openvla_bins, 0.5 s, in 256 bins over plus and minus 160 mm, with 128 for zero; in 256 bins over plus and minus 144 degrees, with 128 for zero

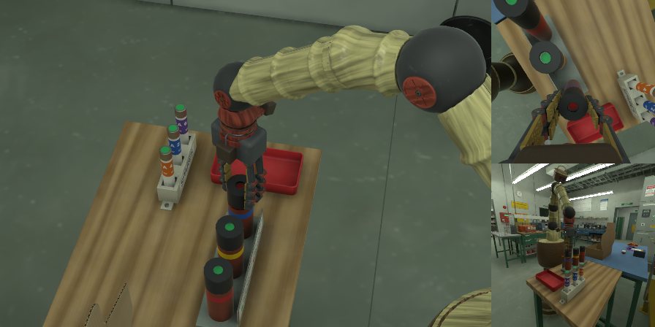R -10 49 1571, 1 64 77, -80 -46 39, 50. Base. Camera 1399, -1 -64 -77

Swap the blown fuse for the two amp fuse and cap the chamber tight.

128 126 125 127 93 86 77 128 128 128
